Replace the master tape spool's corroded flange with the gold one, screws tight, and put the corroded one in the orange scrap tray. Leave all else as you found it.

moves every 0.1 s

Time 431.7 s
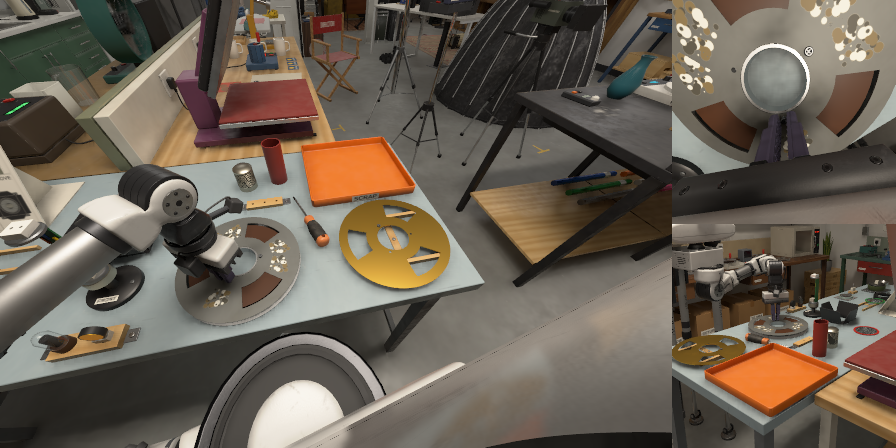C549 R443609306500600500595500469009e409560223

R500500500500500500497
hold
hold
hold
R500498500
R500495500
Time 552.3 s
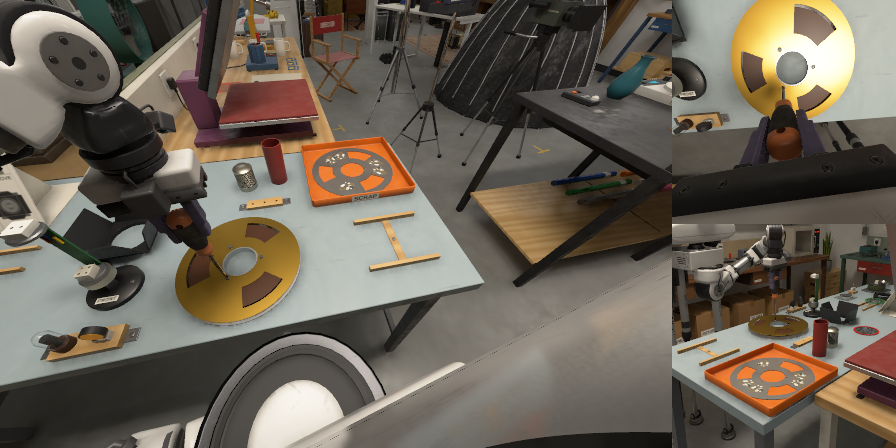C549 R443572306500600500594500533031e413543227

R500505501500556500500e499502499
R500505501500556500500e500501498
R499505501500556500500e500501497
R499505501500557500500e500502498
R499505501500557500500e498505500
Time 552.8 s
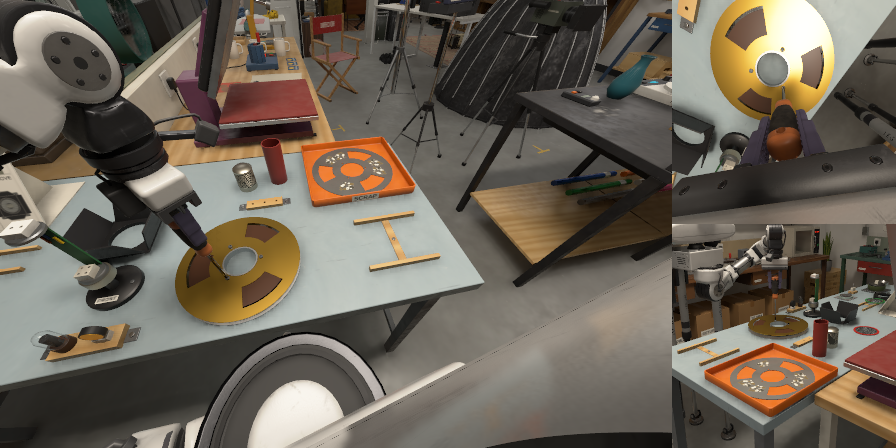C549 R443572306500600499574500433031e413543227

R500505501500556500500e497506501
R500505501500556500500e499503499
R500505501500556499500e501499497
R500505501500556499500e501500497
R500505501500556500500e499503500
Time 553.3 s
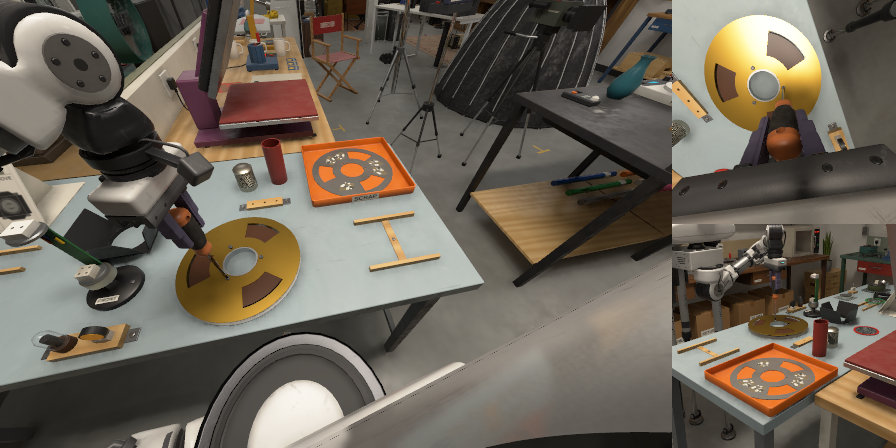C549 R443572306499600500487500401031e413543227

R501505501500557500500e497507502
R501505501499558500500e498504501
R500505501499558500500e499502500
R500505501499554499500e497506502
R500505501499536499500
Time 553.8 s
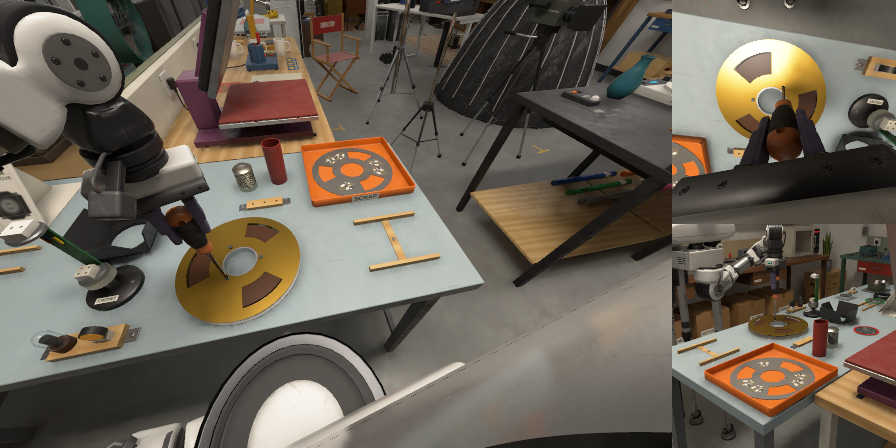C549 R443572306499600500412499453031e412544227

R501505500500517500500
hold
R500505500
R500505501499505499500e499502500
R500505501499515499500e502496497
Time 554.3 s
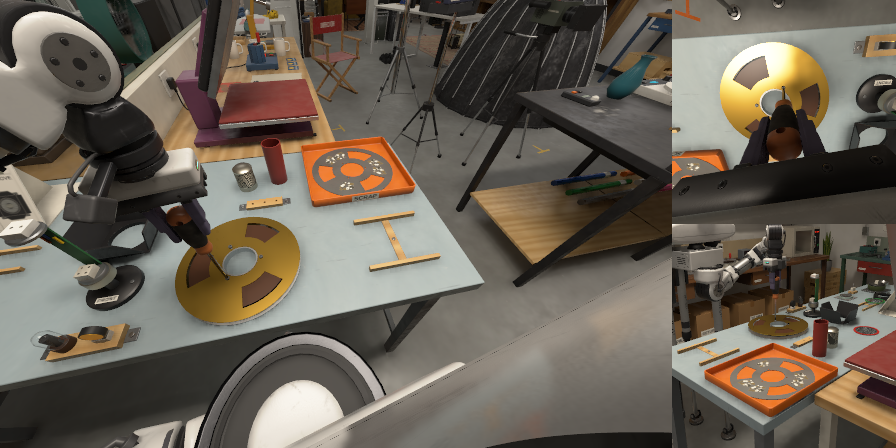C549 R443572306499600500407499464031e412545228

R500505500499524500500e500500498
R500505500500521500500
hold
hold
hold
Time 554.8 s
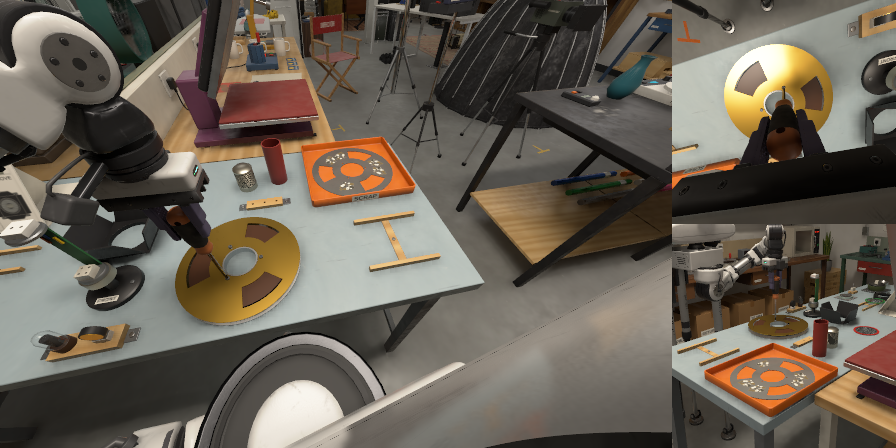C549 R443572307500600500401500485031e412544228

R500499500500497500500
R500493501500490500500
R500491508500484500500
R499493516500482500500e503486513
R498497522500481500500e499492520
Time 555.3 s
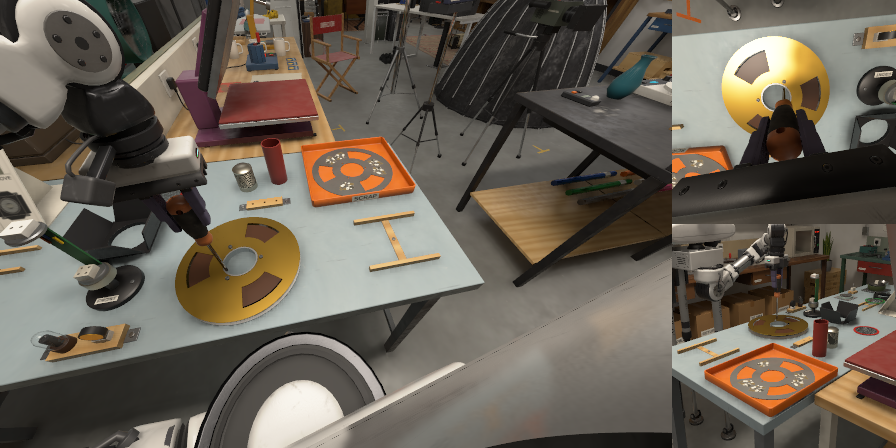C549 R442570311500600500407500463031e413540229

R498497524500480500500e498495523
R498496524500480500500e498496523
R498496522501478500500e500494520
R499498514501466500500e500496512
R500500505501454500500e500499504
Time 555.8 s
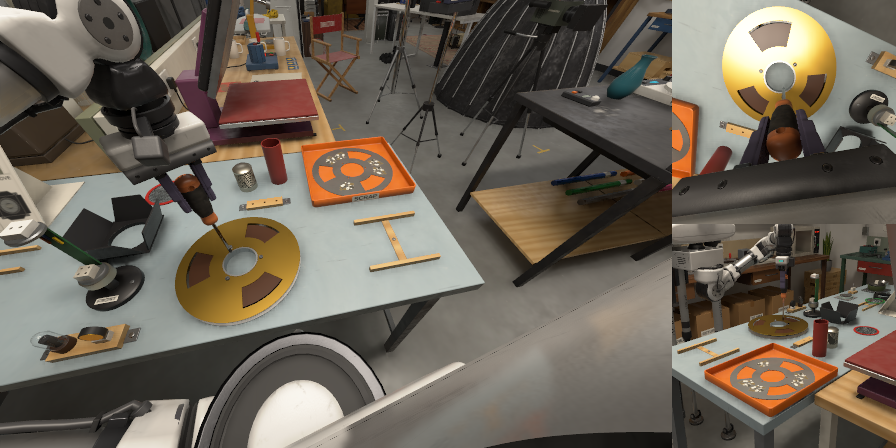C549 R442568320499600500429499430031e413537239

R500500500501448499500e500501500
R500500499500446499500e499502500
R500500499500446499500e500500499
R500500500500446500500e501498499
R500500500500446500500e500500499
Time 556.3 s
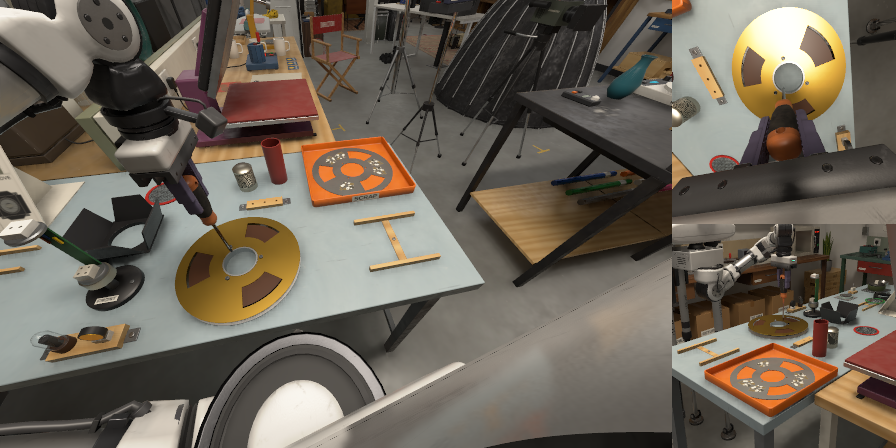C549 R442568320500600500524500403031e413537239

R501500500500446500500e499501500
R501501499501446499500e499503500
R501500499501446500500e499502499
R500500499500446500500e500501500
R500500500500446500500e501498500
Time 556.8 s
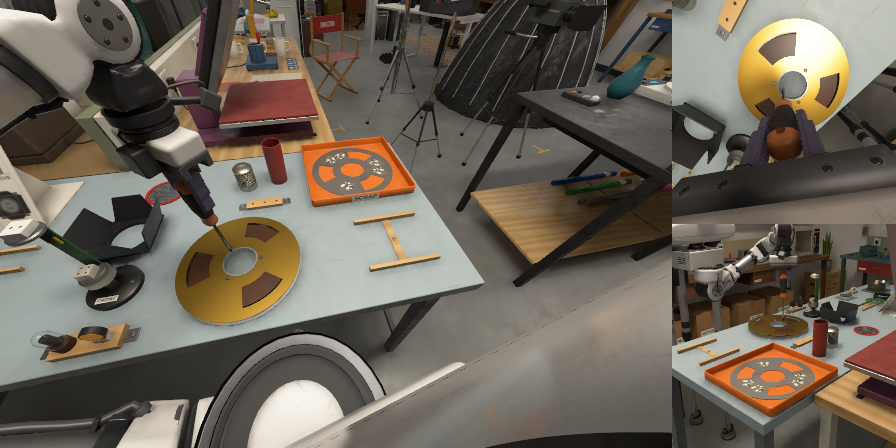C549 R442568320500600500593500464031e413537239

R501501500500445499500e501498499
R501500500501445499500e500500500
R500500500500446500500e500500501
R500500501500446500500e499501502
R501500501500446500500e499501502
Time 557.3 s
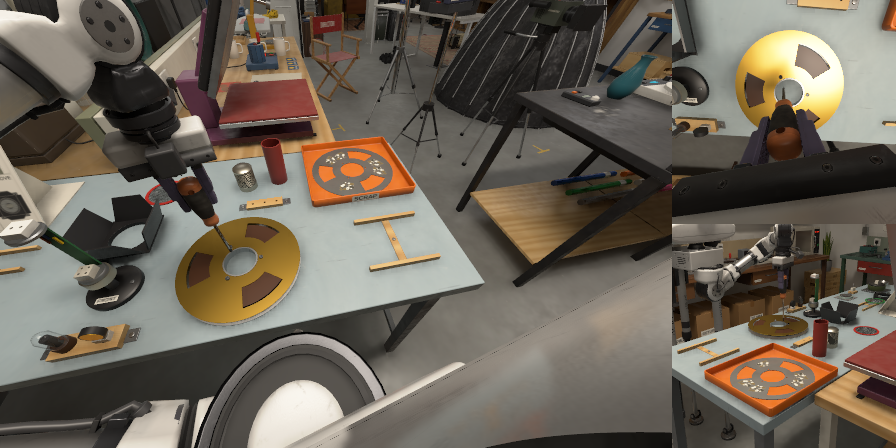C549 R442569320500600500583500556031e413537239

R501500500500446500500e499502501
R500500500500446500500e501499499
R500500501500446500500e501498499
R500500501500446500500e500499500
R500500501501446499500e499501500
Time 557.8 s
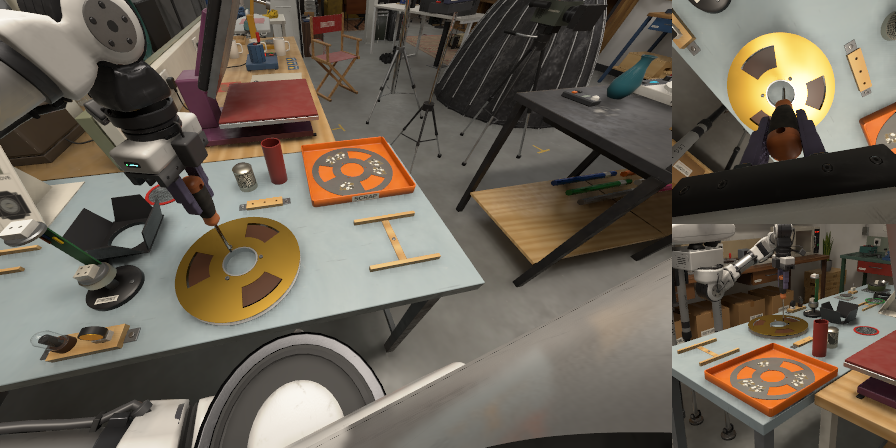C549 R442569320500600500502500600031e413537240

R500500500501446499500e499502500
R499500500500449500500e499502501
R500500500499467500500e499502503
hold
R500500500500498500500
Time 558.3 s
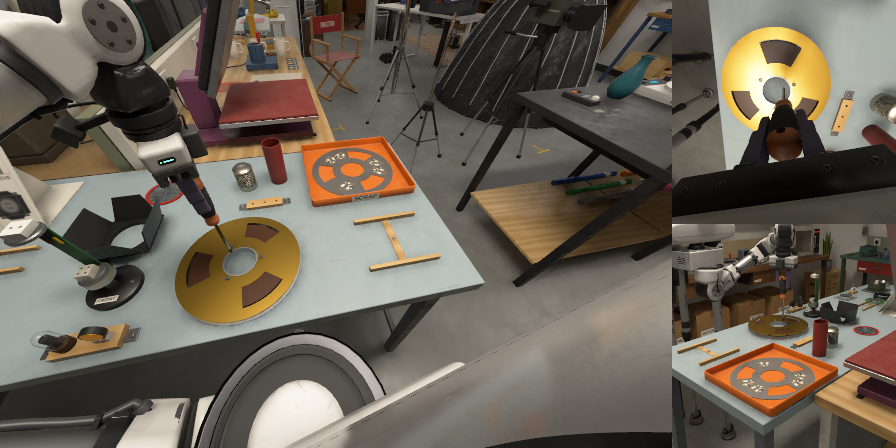C549 R442569320500600500447500585031e413538240

hold
R499500501
R497501505
R494501510
R492502513
R492502512
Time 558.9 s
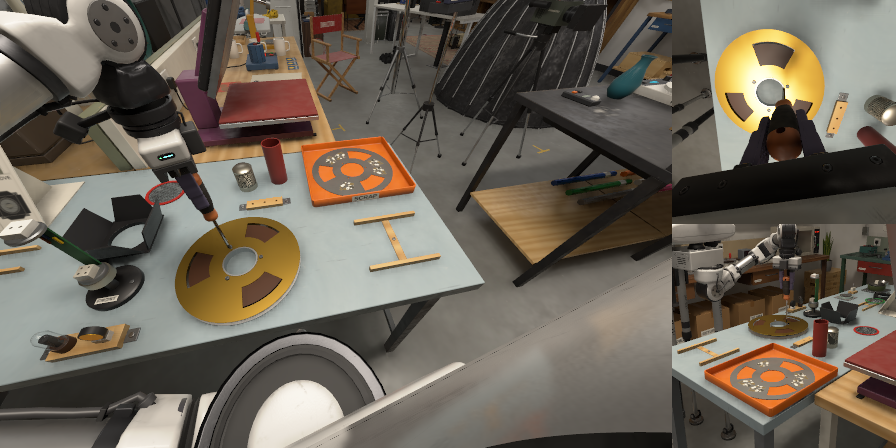C549 R440570324500600500447500585031e412538243

R495502508
R498502503
R500505500501506500500
R500507499500515500500
R500506500500533500500
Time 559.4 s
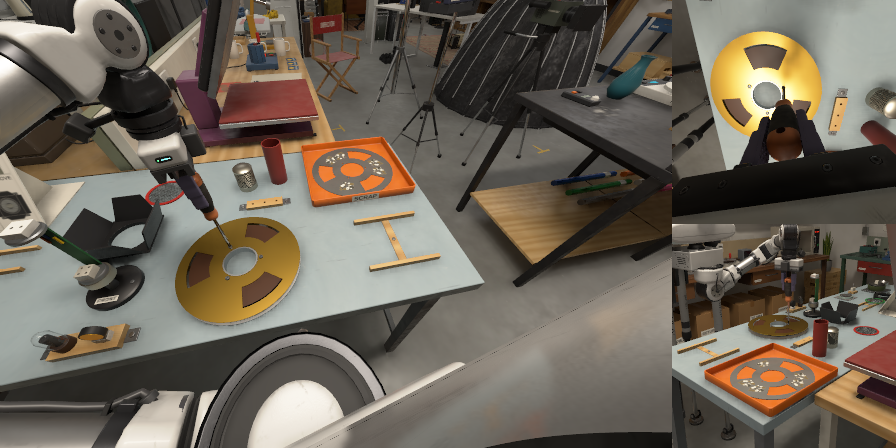C549 R439571326500600500460500592031e411540244

R500505500500548501500e494513505
R500505500500557501500e497507502
R500505500500558501500e499503499
R499505500500559501500e499503498
R499505500500559500500e499503498
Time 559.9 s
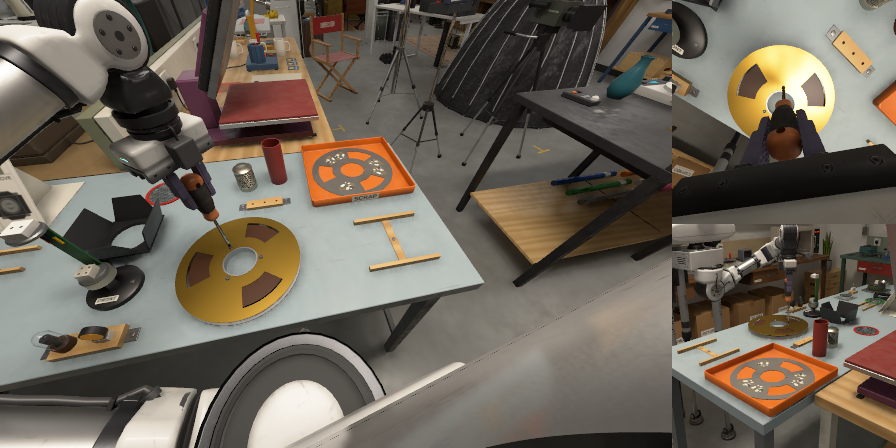C549 R439571326500600500546500589031e410543246

R499505500500559500500e499502498
R499505500500559501500e499502499
R499505501500559501500e499502499
R499505501500558500500e499503499
R499505501500558500500e500501498
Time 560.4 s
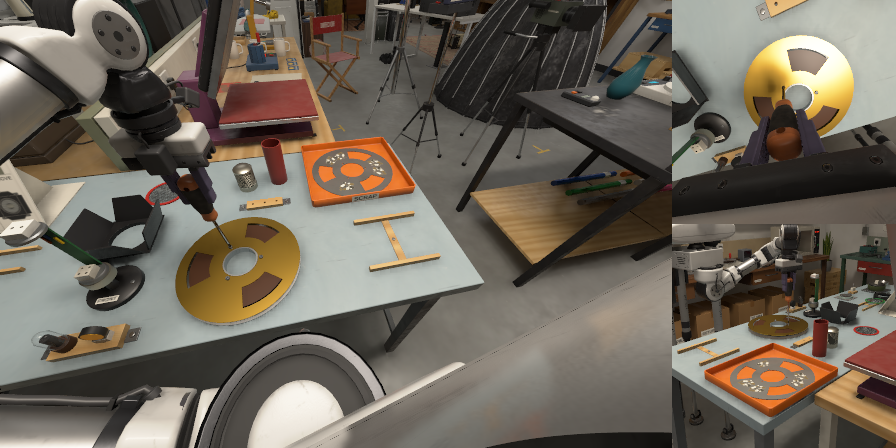C549 R439571325500600499600500497031e410543246

R500505501501559500500e501499496
R500505501501559500500e499503498
R500505501500559500500e498504500
R500505501500559500500e499502499
R500505501500559500500e499503500
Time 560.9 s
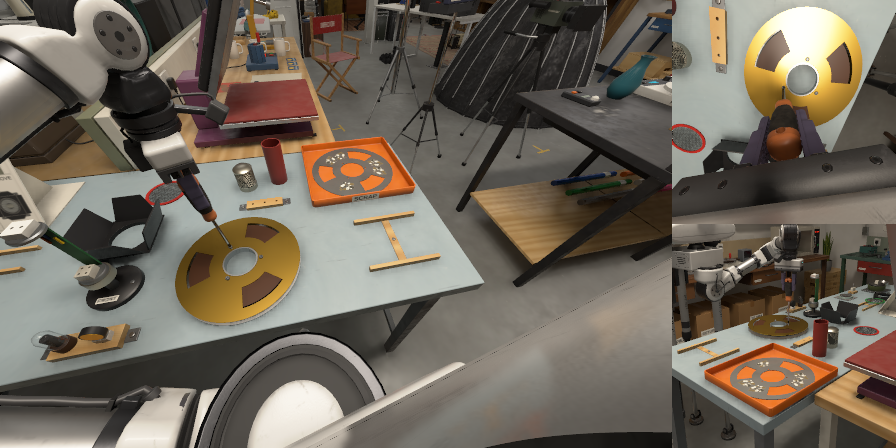C549 R439571325499600500548500413031e410543246

R500505501500559500500e498505499
R500505501500559500500e500501498
R500505501500559500500e499503499
R500505501500559500500e498504500
R500504501499559500500e500500499
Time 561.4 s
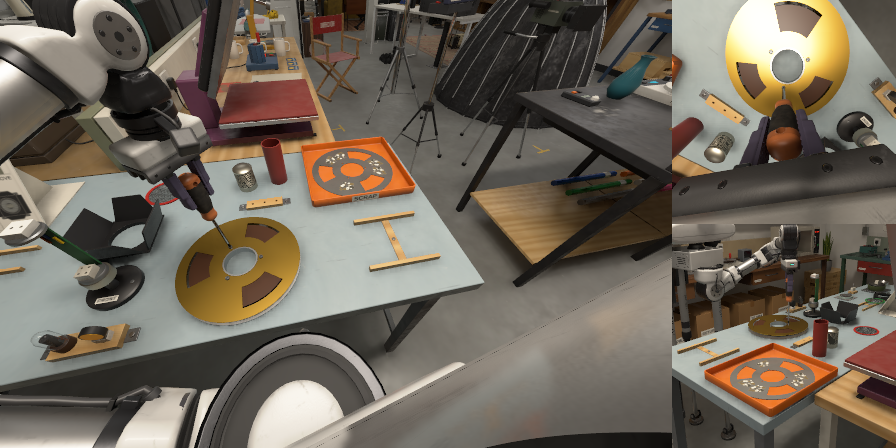C549 R438571326499600500459500409031e410543246

R500504501499558500500e499502500
R500504501499558500500e499503502
R500504501499555500500e496510505
R500504500500536500500
R500504500500515500500
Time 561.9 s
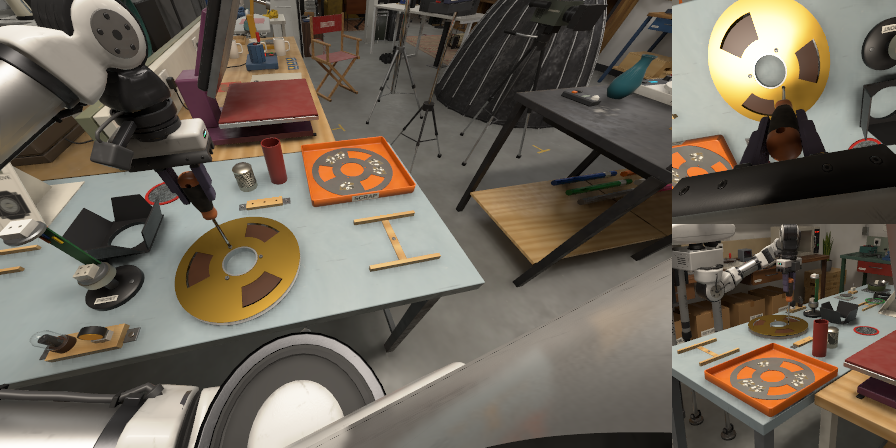C549 R439571326500600500402500478031e409545247

R500504500
hold
R500503500500499500500
R500499500500494500500
R500495500500485500500
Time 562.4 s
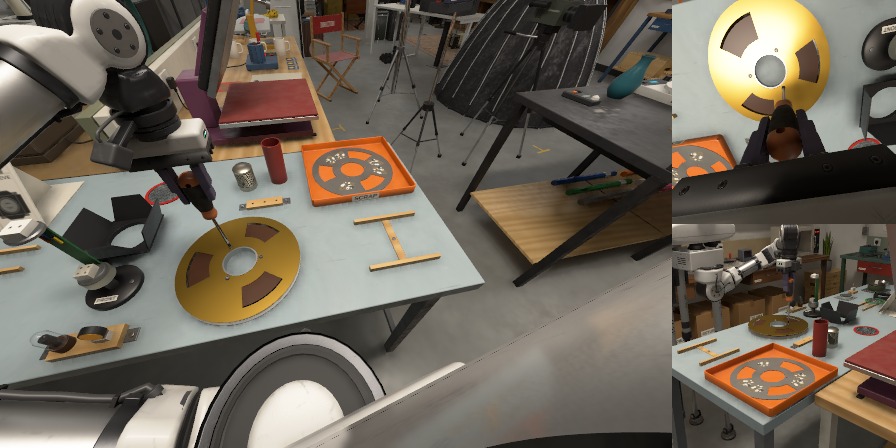C549 R439571326500600500404500473031e409545247

R500494500500467500500
R500496499500452499500e512473487
R500499499500444499500e510479489
R500499500500442499500e505489495
R500500500500442500500e501498499
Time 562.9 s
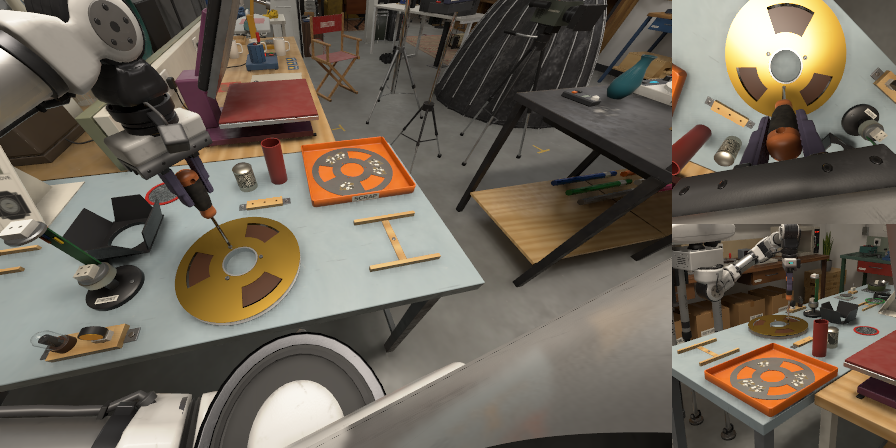C549 R439570326500600500450500413031e413537243

R500500499500442500500e499502501
R500500499501442500500e498505501
R500499500501442499500e501499499
R500500500500442499500e501498499
R501500499500442500500e500500500
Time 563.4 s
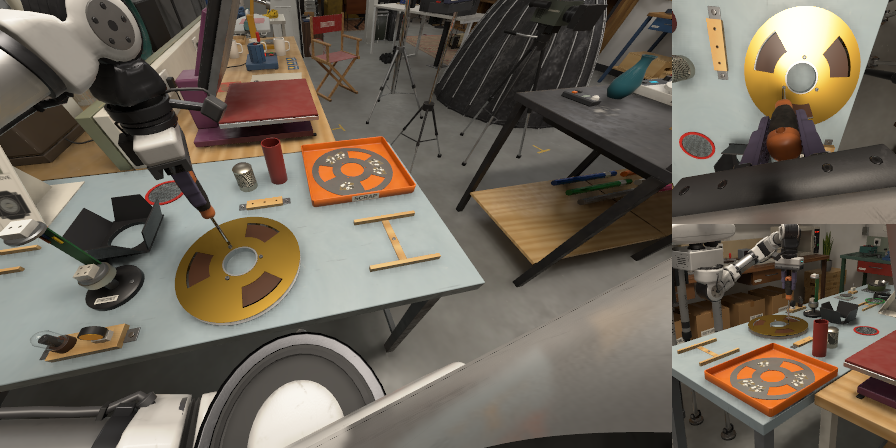C549 R439569325500600500548500412031e413536243

R501500500500442500500e499501500
R501500500500442500500e500500500
R500499500500442499500e499502501
R500500500501442500500e498504501
R500500500501442500500e501498499
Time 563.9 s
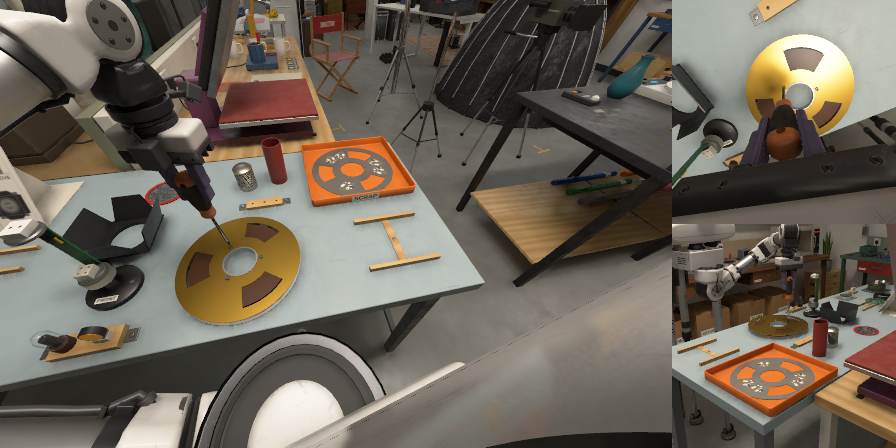C549 R439570325500600500600500506031e413537243

R501500500500442500500e501497499
R501500500500442499500e500499501
R501500501500442499500e500500501
R500500501500441500500e500500501
R500500500500441500500e499503502
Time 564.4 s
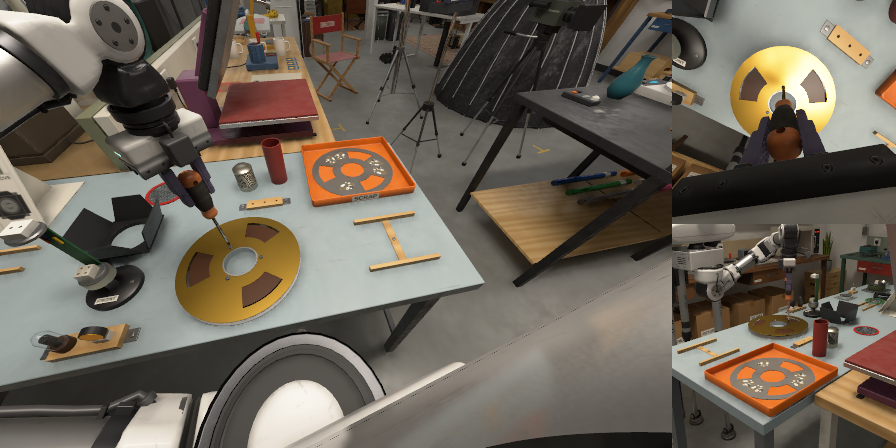C549 R439570326500600500555500584031e413537243

R500500500500442500500e501498499
R500501500500442500500e502497498
R500500501500442500500e500500500
R500501501501447500500e498504501
R499505501500471500500
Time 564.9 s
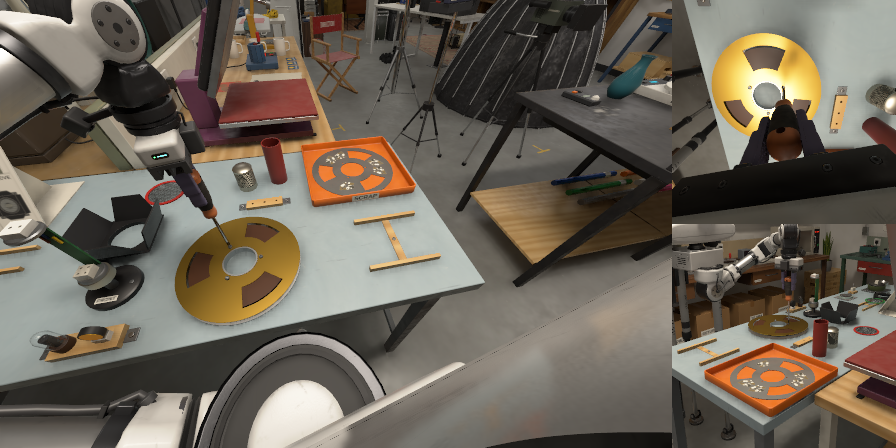C549 R439570326500600500453499588031e413537243

R500508500500501500500e494512503
R500507500500530500500e490521509
R500506500500548500500e491519506
R499505500500557500500e495511501
R500505500500559500500e498505499
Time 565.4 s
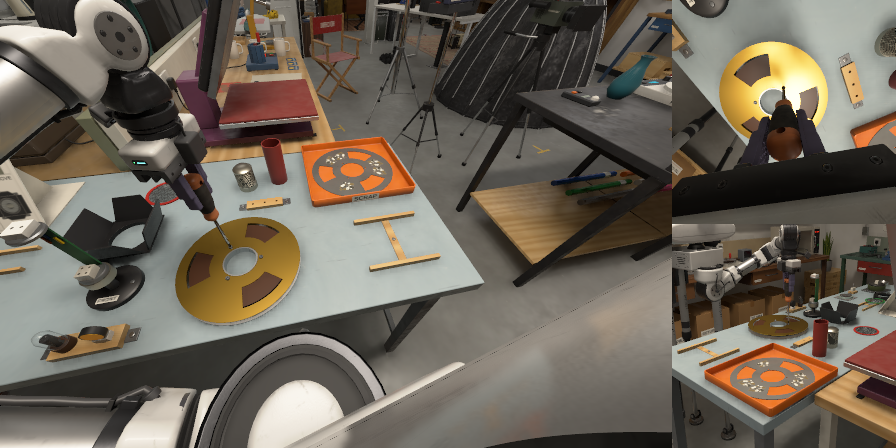C549 R439571326500600500516500599031e410543246

R499505500500559500500e499503499
R499505500500559500500e499503499
R499505500500559500500e499502498
R500505500500559501500e499502498
R500505500500559501500e499502499
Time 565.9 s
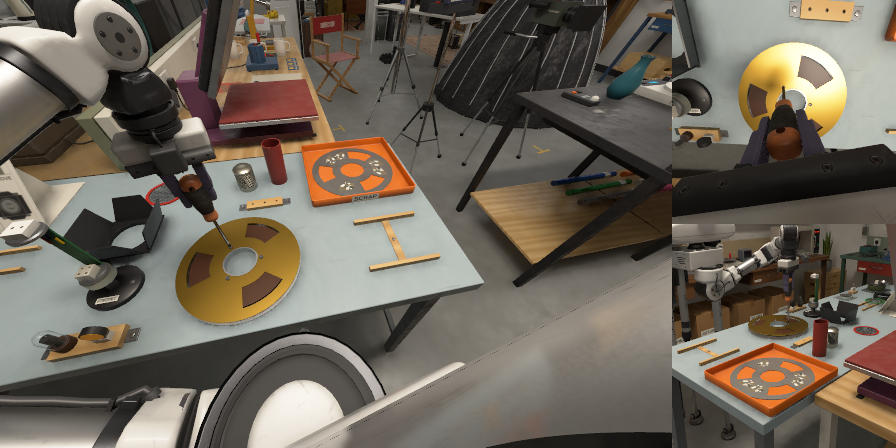C549 R439572325500600500593500537031e410543246

R499505500500560500500e499503499
R499505501500560500500e499503499
R499505501500559500500e499503499
R499505501500559500500e499503499
R499505501500559500500e499502499
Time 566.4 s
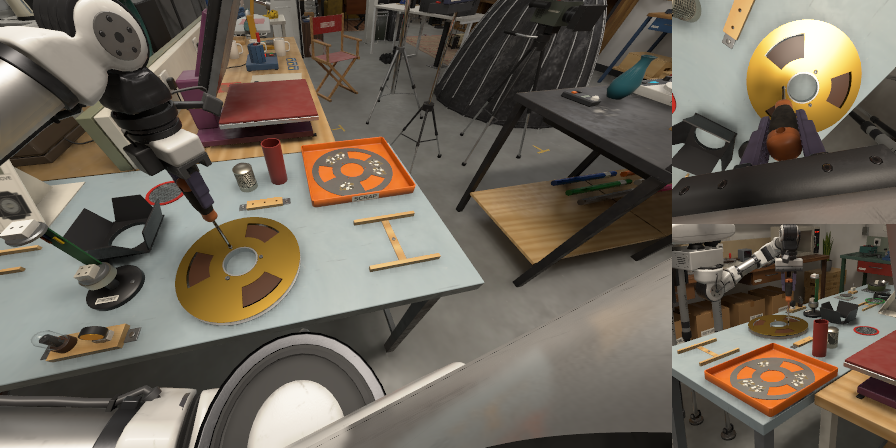C549 R439571325500600500579500439031e410543246

R499505501500559500500e499503499
R500505501500559500500e499502499
R500505501500559500500e499503499
R500505501500560500500e499502499
R500505501500560500500e499503498
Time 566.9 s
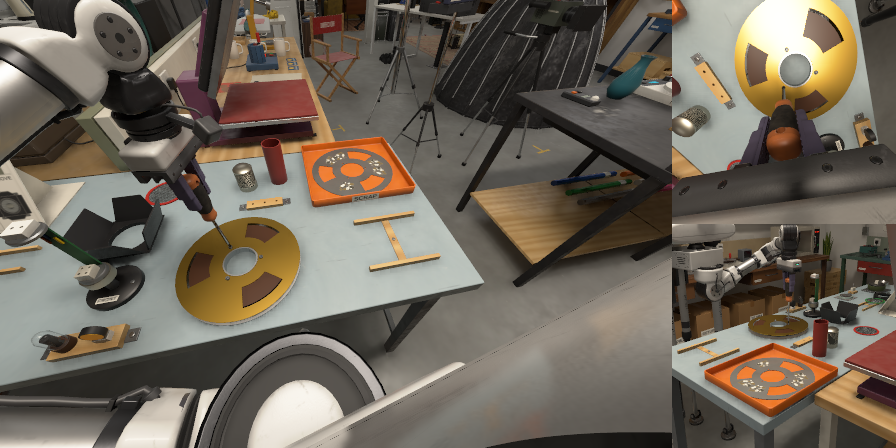C549 R439572326499600500489500401031e410543246

R500505501499559500500e499502500
R500504501499559500500e499502500
R500504501499559500500e499502500
R500504501499559500500e499502498
R500504501499555500500e499503501
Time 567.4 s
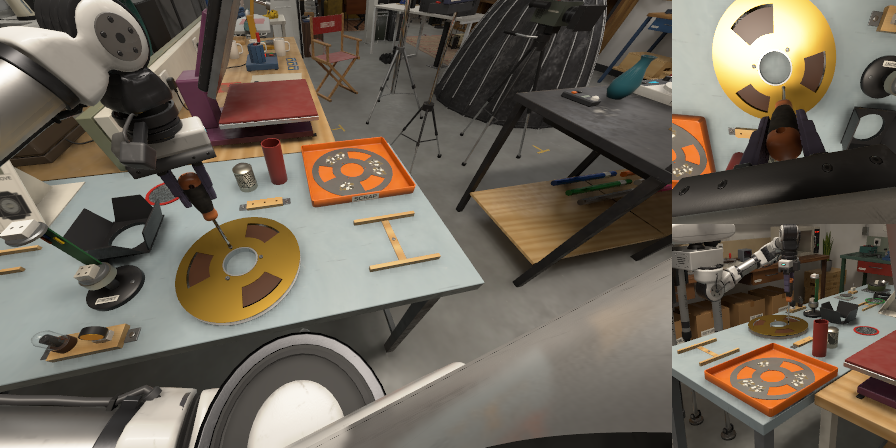C549 R439572326499600500409500458031e410543246

R500504501499537500500e498505501
R500504500
hold
hold
R499499500500494499500
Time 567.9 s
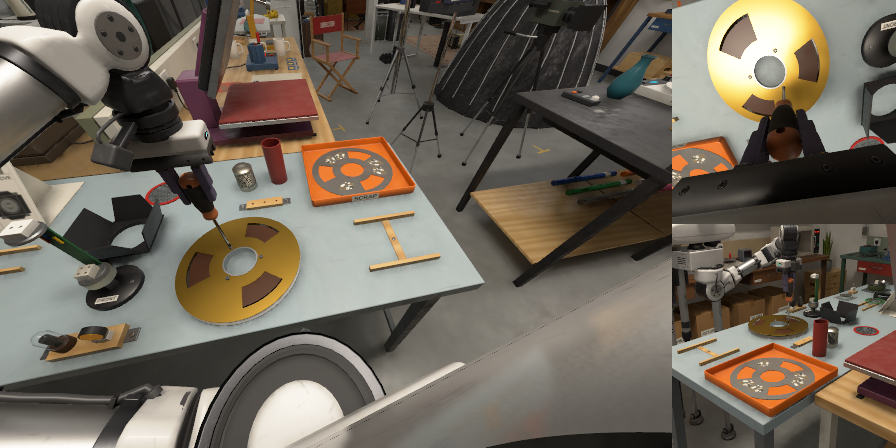C549 R439571326499600500402499479031e410544247

R499495500500485499500
R500494500500467500500
R500496499500452500500
R500499499500444500500e507485492
R499500500501442499500e501498497
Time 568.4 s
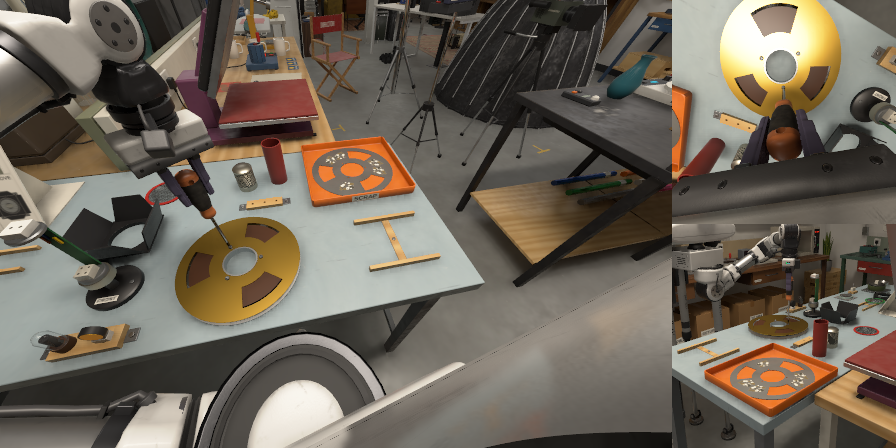C549 R438570326500600500441500419031e413537243

R500500500501442500500e498503501
R500499499500442500500e501498499
R501499499500442499500e501498499
R500500500500442499500e500501500
R500500500501442500500e500501500
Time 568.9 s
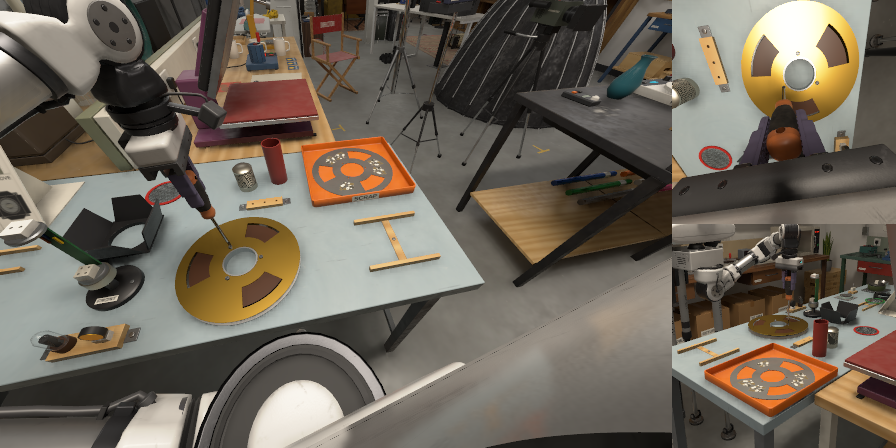C549 R439570325500600500539500408031e413537243

R501500500500442500500e500500500
R501499499500442500500e499502501
R501500500500442499500e501498499
R500500500501442500500e501498498
R500500500500441500500e500500500
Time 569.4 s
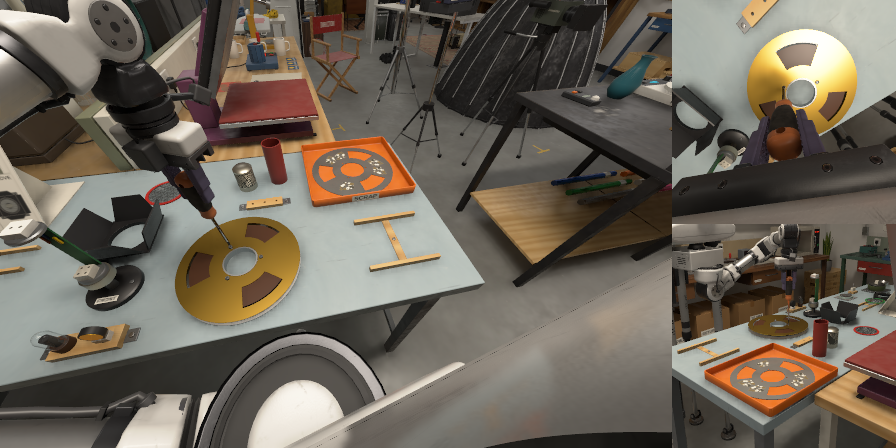C549 R439570325500600500597500476031e413536243

R501500500500442500500e498503502
R501500501500442499500e499501501
R501500500501442500500e500500500
R500500500500442500500e499503501
R500500500500442500500e501498500
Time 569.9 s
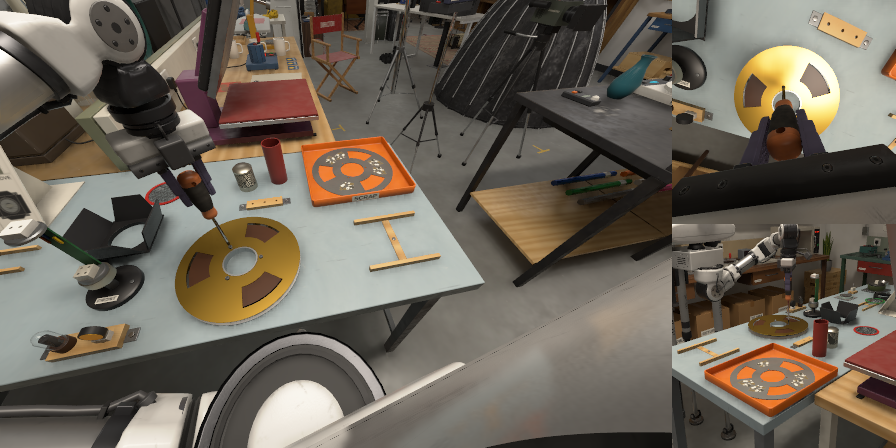C549 R439570326500600500563500577031e413537243

R500500501500442499500e502496499
R500500500500441500500e500500500
R500501500500442500500e498504502
R500501501500442500500e499501501
R500501501500447500500e502495498
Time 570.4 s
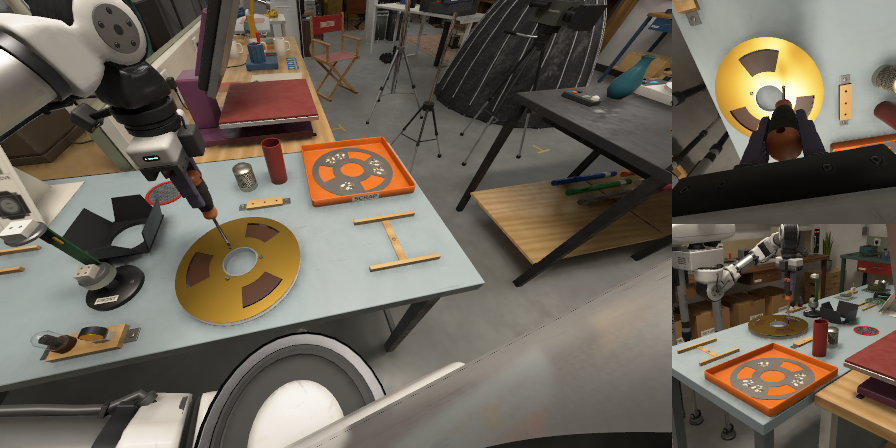C549 R439570326500600500476500597031e413537243

R500505500500471500500
R500508500500501500500
R500507500500530500500
R499506500500548500500
R499506500500557500500e491521507
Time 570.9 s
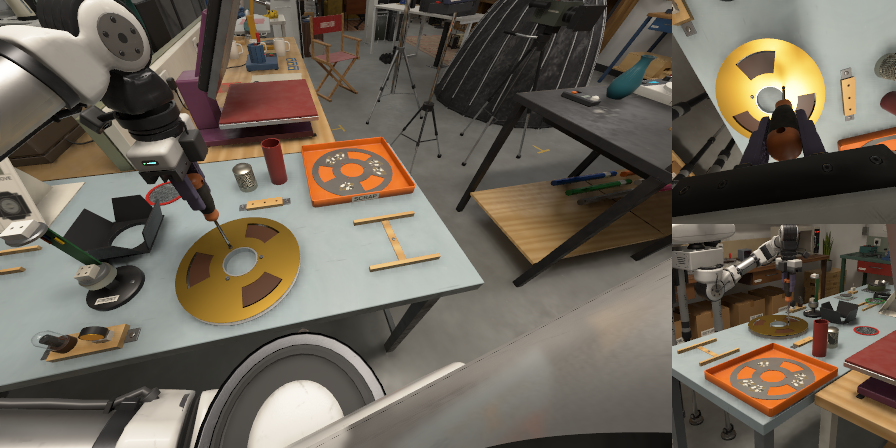C549 R439572326500600500496500600031e411541245

R499505500500559500500e497508501
R500505500500559500500e498505500
R499505500500559500500e499503499
R499505500500559500500e500501498
R499505500500559500500e498505499
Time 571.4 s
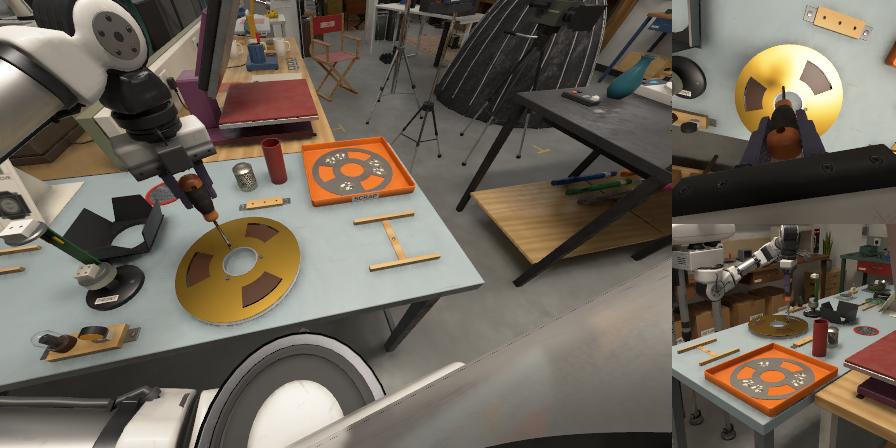C549 R439571325500600500583500555031e410543246

R500505500500560501500e498504498
R499505501500560500500e500500498
R499505501500559500500e499503499
R499505501500559500500e499503500
R499505501500559500500e499502498
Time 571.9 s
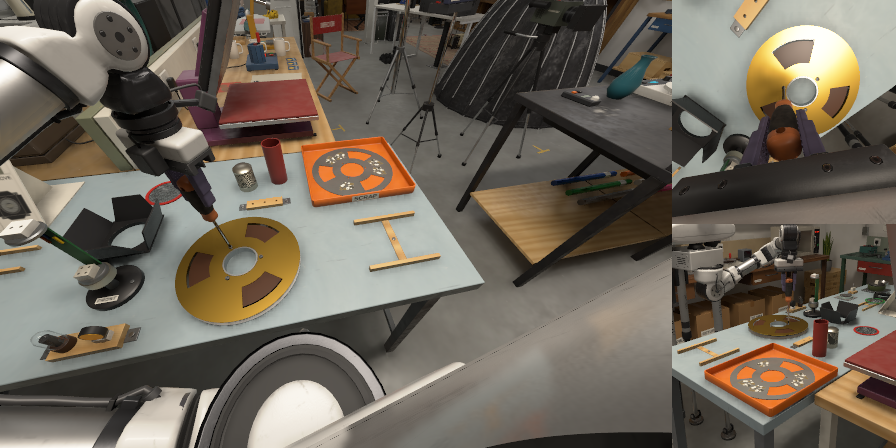C549 R439572325500600500594500466031e410543246

R499505501500559500500e500500498
R499505501500560500500e499502498
R500505501500560500500e499502499
R500505501500559500500e499503499
R500505501500559500500e499503499
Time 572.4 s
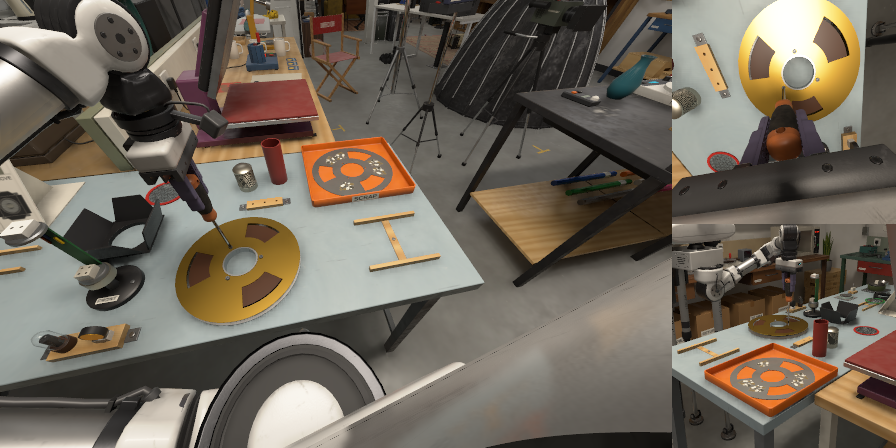C549 R439572326499600500510500400031e410543246

R500505501499559500500e499503500
R500505501499559500500e497506502
R500504501499560500500e498504501
R500504501499560500500e500500498
R500504501499559500500e499503499
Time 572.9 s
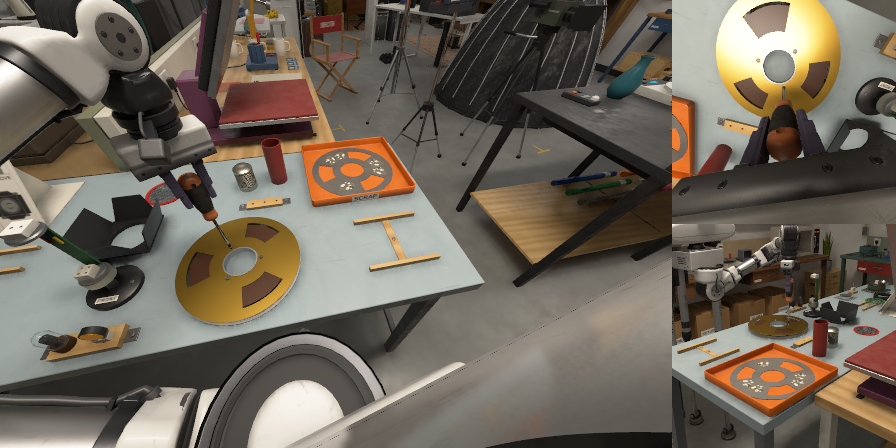C549 R439572326499600500420499441031e410543246

R500504500500555500500e500501498
R500504500500537500500e501498497
hold
hold
hold
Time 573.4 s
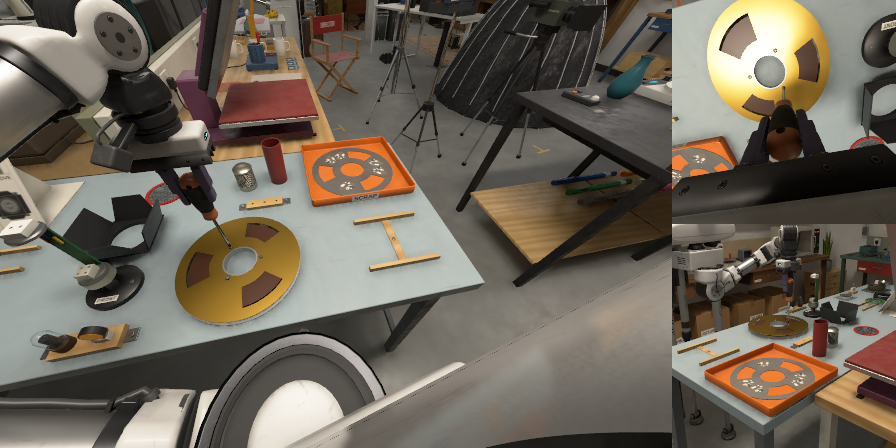C549 R439571326499600501402499479031e410542245

R499499501499494499500
R500495501499485499500
R500494500500468500500
R500496499501452500500e507486493
R499499499501443500500e502495496
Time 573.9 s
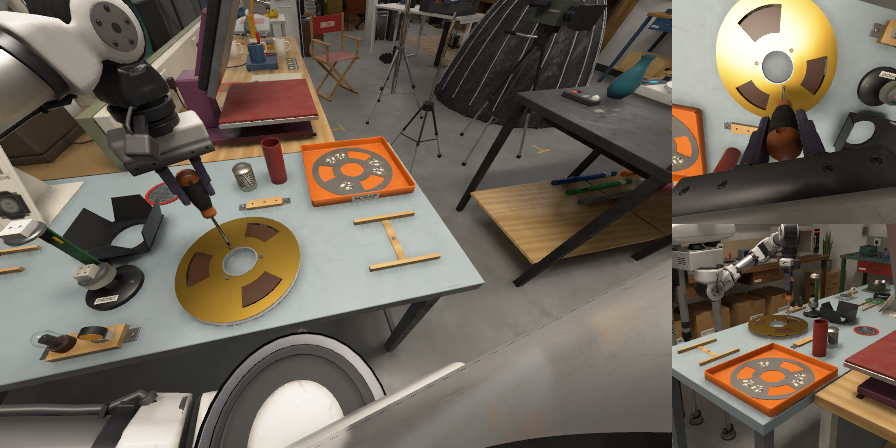C549 R439570326500600500419500441031e413537244

R499500500500442499500e502496498
R500500500500442499500e501497499
R501499499500442500500e500500500
R501499499500442500500e499501500
R500500500500442500500e500501500
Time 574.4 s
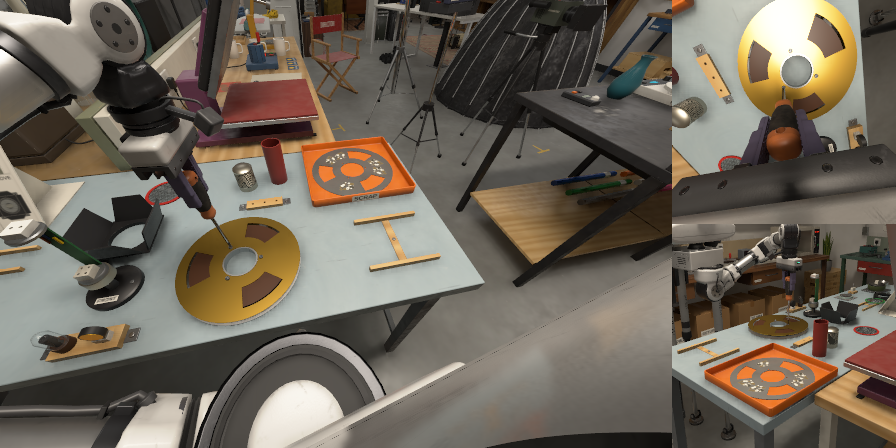C549 R439570325500600500519500402031e413537243

R500500500501442499500e499503500
R500500500501442500500e501499498
R500500499500442500500e501497498
R501500499500442500500e500500500
R501500500501442499500e498504501
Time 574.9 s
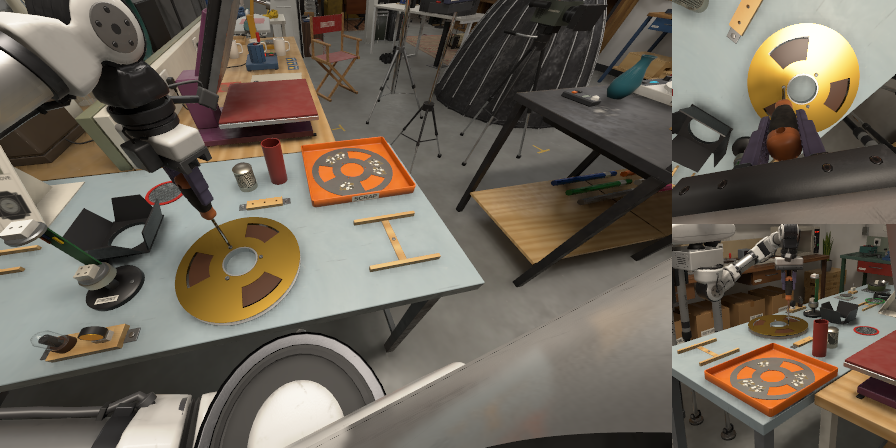C549 R439570325500600500594500466031e413536243

R501500501501442499500e499502501
R501499500500442499500e500500501
R501500500500442500500e499502502
R500500500500442500500e501498500
R500500501500441500500e502496499
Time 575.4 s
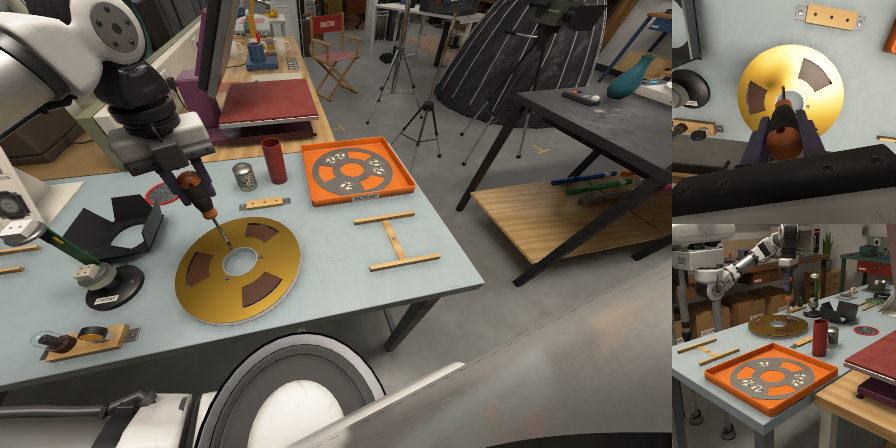C549 R439570325500600500578500563031e413537243

R500500500500441499500e500500500
R500500500500442499500e498503502
R500500501500442500500e499501501
R500500501500442500500e500500501
R500501500500442500500e501499500
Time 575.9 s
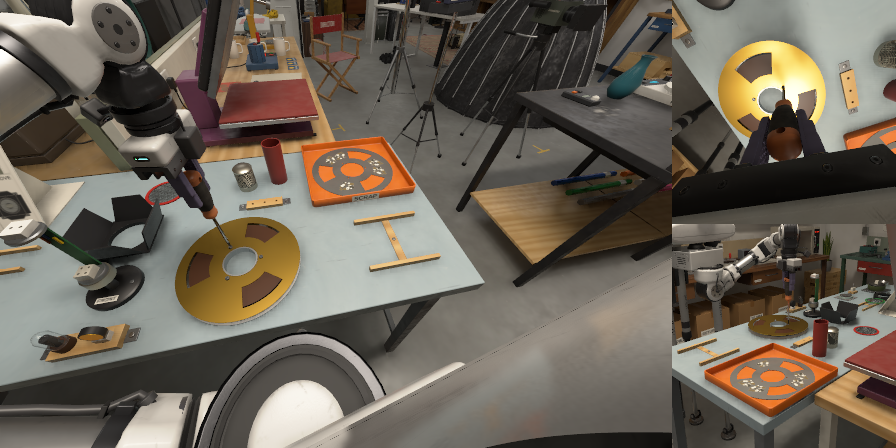C549 R439570326500600500486500599031e413537243

R499501500500447500500e501497498
R500505500500471500500
R500508500500501500500
R500508500500530500500e494513503
R499506500500548500500
